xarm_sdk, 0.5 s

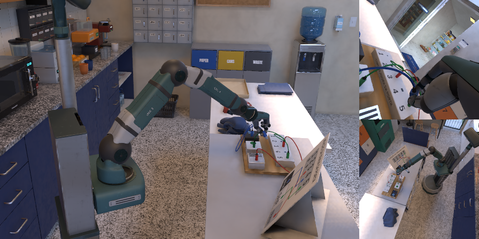R 770 89 185, 32 0 -95, 94 14 31, 1, tips 15 36 124, 16 58 125, 7 45 63. Base. Camera -195 -1120 855, 38 84 -38, 91 -40 1
arm.set_servo_cartesian([770.3, 88.6, 184.9, 161.7, 2.3, 97.6])
arm.set_gripper_position(9)
arm.move_thumb(15.0, 35.6, 124.2)
arm.move_index(15.8, 58.1, 125.4)
arm.move_middle(6.9, 45.0, 63.1)
base.move(0.0, 0.0, 0.0)

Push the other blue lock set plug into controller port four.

arm.set_servo_cartesian([841.7, 86.1, 183.4, 165.0, -14.1, 83.7])
arm.set_gripper_position(0)
arm.move_thumb(19.1, 63.7, 112.2)
arm.move_index(20.9, 31.6, 113.1)
arm.move_middle(6.8, 44.9, 63.6)
base.move(-0.1, 0.0, 0.0)
